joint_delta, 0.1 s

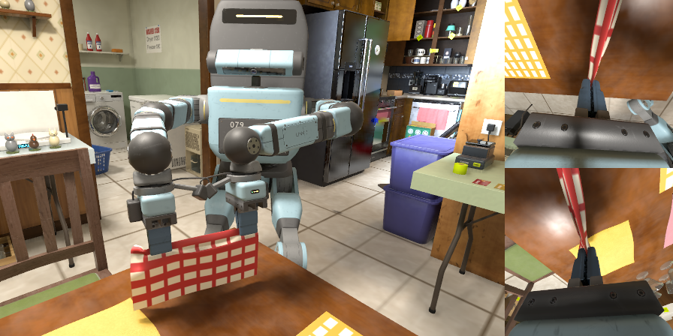R joints 93 2 -99 24 -79 79 -98, 876 -137 878, 15 9 -98, 86 48 17, 2. L joints 95 1 -99 47 91 -84 -15, 790 19 878, 15 9 -98, -86 -48 -17, 2. Torso joints 117. Camera 1374 54 1192, -95 -4 -30, -5 100 2

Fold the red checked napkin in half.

R500501500502500499501501 L500500500501500501501498
